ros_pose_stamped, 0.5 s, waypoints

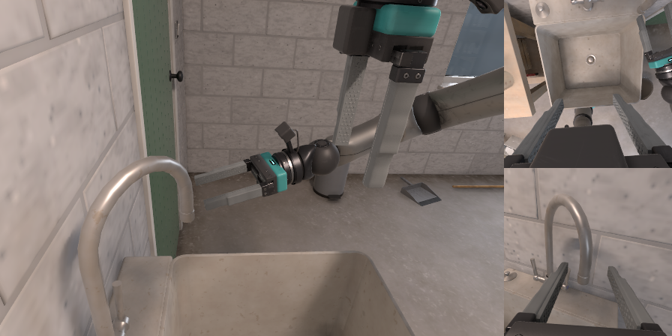R 553 -269 1114, 95 25 -17, 26 -97 4, 64. L 394 -73 1290, 0 0 -100, 0 -100 0, 80. Camera 542 219 1433, -12 -87 -49, -99 10 7
right_pose: {position: {x: 0.5530, y: -0.2689, z: 1.1137}, orientation: {x: -0.757, y: -0.112, z: -0.640, w: 0.070}}
right_gripper: {position: 0.0640}
left_pose: {position: {x: 0.3944, y: -0.0733, z: 1.2895}, orientation: {x: -1.000, y: -0.001, z: 0.000, w: 0.000}}
left_gripper: {position: 0.0800}

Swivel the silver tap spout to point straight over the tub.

right_pose: {position: {x: 0.6008, y: -0.2541, z: 1.1045}, orientation: {x: -0.758, y: -0.103, z: -0.639, w: 0.082}}
left_pose: {position: {x: 0.3942, y: -0.0734, z: 1.2895}, orientation: {x: -1.000, y: -0.001, z: 0.000, w: 0.000}}
